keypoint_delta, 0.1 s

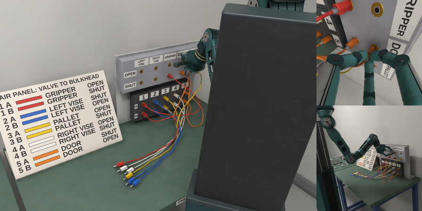R 150 475 1202, -22 47 85, 24 -82 52, 7, tips 0 -13 152, 9 5 151, -10 6 152. Base. Camera 739, 2 50 86, 100 -5 0

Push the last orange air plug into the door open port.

R493500508502493505499504498t500506498i496498498m506497497 B500500500
